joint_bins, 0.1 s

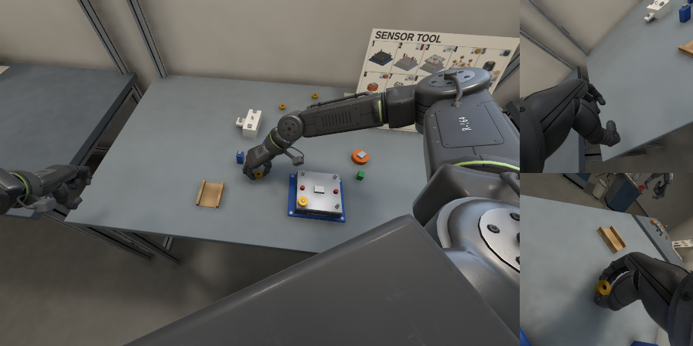R joints 78 54 -111 101 107 -32 -51, 451 -162 13, 0 -1 -100, 17 99 -1, 23, tips 12 20 104, 20 55 105, 5 56 105, -8 34 56, -18 33 50. L joints 106 70 -124 118 63 -38 38, 491 257 132, 0 0 -100, -92 40 0, 20, tips 14 -17 90, 14 -62 92, 5 -36 62, -9 -34 55, -18 -32 50. Torso joints 747. Base. Head -23 57. Camera 118 -27 583, 50 -21 -84, -39 -92 0

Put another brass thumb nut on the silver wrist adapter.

128 128 128 128 128 128 128 21 129 134 126 127 126 127 128 125 127 128 128 127 128 128 127 128 128 128 128 128 128 128 64 128 128 128 128 128 128 128 128 128 128 128 128 128 128 128 128 128 128 128 128 128
